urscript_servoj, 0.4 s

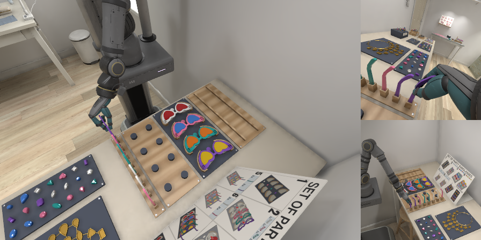R joints -33 21 -59 141 57 -12 22, 385 -214 931, 43 -1 -90, -2 -100 0, 0, tips 13 32 105, 14 44 106, 5 37 57. Torso joints 584. Base. Camera 799 -150 1434, -50 29 -82, 52 85 -2
servoj([-0.5785, 0.3703, -1.0254, 2.4646, 0.9995, -0.2110, 0.3790])
rq_move(255)
set_thumb([0.013, 0.032, 0.105])
set_index([0.014, 0.044, 0.106])
set_middle([0.005, 0.037, 0.057])
set_torso([0.584])
set_base([0.000, 0.000, 0.0000])

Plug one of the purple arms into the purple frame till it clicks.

servoj([-1.2481, 0.8875, -1.6210, 2.4875, 1.2394, 0.3142, 0.4739])
set_thumb([0.014, 0.040, 0.103])
set_index([0.016, 0.037, 0.103])
set_middle([0.005, 0.037, 0.056])
set_base([0.000, 0.000, 0.0001])
